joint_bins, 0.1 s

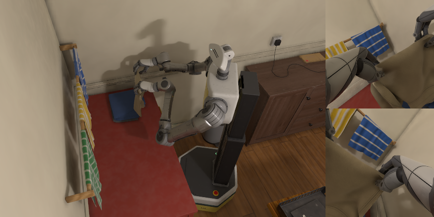R joints 17 43 -16 132 18 -63 36, 632 -269 1071, 52 14 -85, 83 18 53, 4, tips 18 46 132, 25 66 135, 7 67 136, -12 64 132. L joints 42 6 -58 116 -25 -99 69, 583 -81 1070, 53 -13 -84, -85 -7 -52, 2, tips 18 -46 133, 21 -66 136, 7 -64 135, -11 -57 130. Torso joints 766. Base. Camera 221 1192 2328, 10 -67 -74, -99 -15 0

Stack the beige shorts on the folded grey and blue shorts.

126 134 131 123 139 137 122 0 128 128 128 128 128 128 128 128 128 128 128 128 130 122 126 120 125 125 132 0 128 128 128 128 128 128 128 128 128 128 128 128 128 128 128 128
